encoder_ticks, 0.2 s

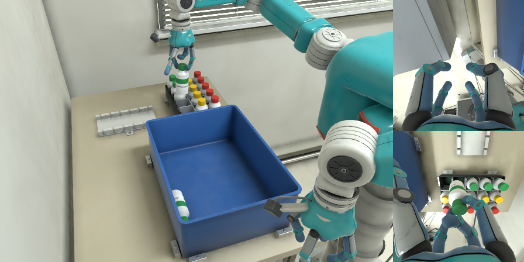R joints 85 109 -79 94 -72 92 -30, 363 -585 224, 0 0 -100, -84 -55 0, 72, tips 0 -103 102, 19 0 128, 0 -17 79, -18 0 126. L joints 116 45 -101 89 -61 77 -15, 482 123 200, -1 1 -100, 27 -96 -1, 43, tips 0 28 123, 28 0 123, 0 -28 123, -28 0 123. Torso joints 389. Base. Camera 818 296 693, -40 -69 -60, -86 50 -1
3016,3292,1144,3118,1225,3094,1711,72,0,-103,102,19,0,128,0,-17,79,-18,0,126,3363,2558,904,3064,1356,2921,1882,43,0,28,123,28,0,123,0,-28,123,-28,0,123,389,0,0,2048

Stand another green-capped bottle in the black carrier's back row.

3017,3292,1144,3118,1225,3094,1711,72,0,-102,102,11,0,125,0,-17,79,-11,0,124,3363,2558,904,3064,1356,2920,1882,42,0,28,123,28,0,123,0,-28,123,-28,0,123,389,0,0,2048
